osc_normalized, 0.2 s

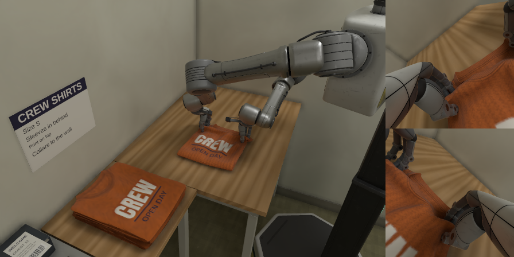R 448 61 23, 0 0 -100, 52 -85 0, 21, tips 15 31 134, 25 68 136, 7 67 136, -12 59 132. L 640 125 25, 0 0 -100, -32 95 0, 23, tips 15 -30 135, 25 -69 136, 7 -69 136, -11 -58 132. Base. Camera -167 1043 854, 57 -59 -56, -72 -70 0

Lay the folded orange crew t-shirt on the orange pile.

[-0.009, 0.003, 0.001, 0.000, 0.000, 0.000, 0.90, 0.001, 0.015, 0.001, -0.006, 0.027, 0.000, 0.001, -0.015, -0.003, 0.000, -0.025, -0.004, -0.003, 0.008, 0.000, 0.000, 0.000, 0.000, 0.92, 0.008, -0.075, -0.031, -0.004, 0.070, -0.014, 0.003, 0.011, -0.011, 0.000, -0.032, 0.000, 0.000, 0.000, 0.000]
